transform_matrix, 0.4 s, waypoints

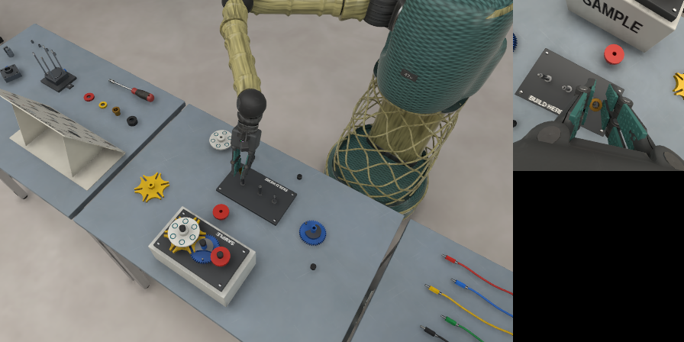R 840 -228 115, 42 15 -89, 33 -95 0, 21. Camera 1325 259 1173, -41 -35 -84, -65 76 0
matrix: 0.846 0.326 0.421 0.840 0.290 -0.945 0.150 -0.228 0.447 -0.005 -0.895 0.115; gripper: 0.021

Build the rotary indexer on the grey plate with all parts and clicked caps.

matrix: 0.846 0.328 0.422 0.841 0.291 -0.945 0.151 -0.227 0.448 -0.005 -0.894 0.094; gripper: 0.000
